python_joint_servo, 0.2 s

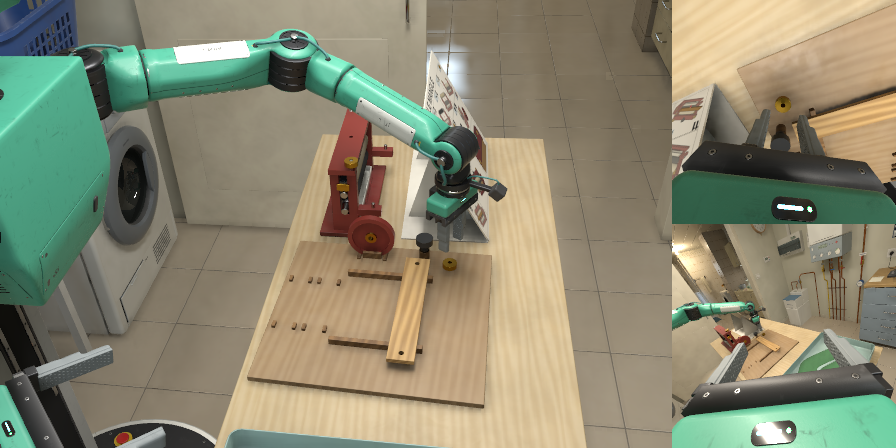R joints -5 47 51 126 -68 75 -20, 430 -428 445, 69 71 -16, 70 -70 -11, 110. L joints 85 32 -105 60 -85 72 -6, 745 297 90, 0 0 -100, -56 -83 0, 39. Torso joints 708. Base. Camera 737 -846 984, -15 79 -60, 99 14 -7
right.servo_j([-0.088, 0.816, 0.892, 2.191, -1.186, 1.304, -0.346])
right.gripper.move(0.110)
left.servo_j([1.479, 0.554, -1.833, 1.040, -1.482, 1.257, -0.106])
left.gripper.move(0.039)
torso.move(0.708)
base.move(0.000, 0.000, 0.000)

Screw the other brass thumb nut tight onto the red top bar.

left.servo_j([1.477, 0.555, -1.834, 1.040, -1.485, 1.252, -0.105])
